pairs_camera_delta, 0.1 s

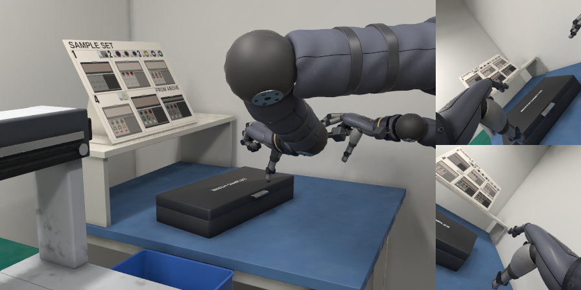R 329 -9 1308, -49 59 63, -50 -79 35, 96, tips 15 -12 123, 24 105 124, 6 106 126, -10 40 66, -21 39 59. L 95 27 1064, -28 64 72, 34 77 -55, 96, tips 15 12 123, 24 -106 124, 6 -106 125, -10 -40 66, -21 -39 60. Base. Camera 432, 0 -98 -20

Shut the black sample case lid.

done
